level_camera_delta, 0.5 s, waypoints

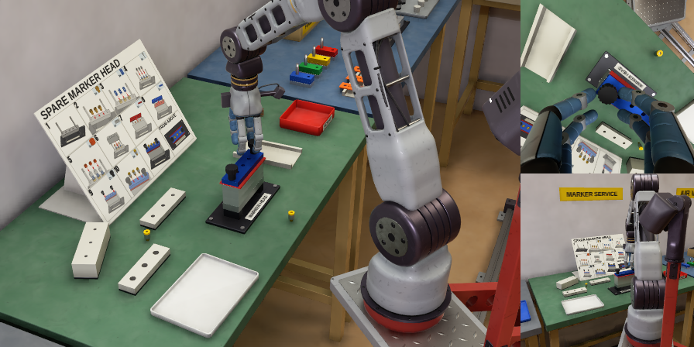R -38 936 1505, 0 100 -1, 25 -1 -97, 31, tips 18 -23 146, 18 24 147, -18 23 146, -18 -23 146. Base. Camera 1078, 0 56 83, 100 0 0

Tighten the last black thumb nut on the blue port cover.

R501500496500475500499t500500500i500499500m500499500r500500500 B500500500
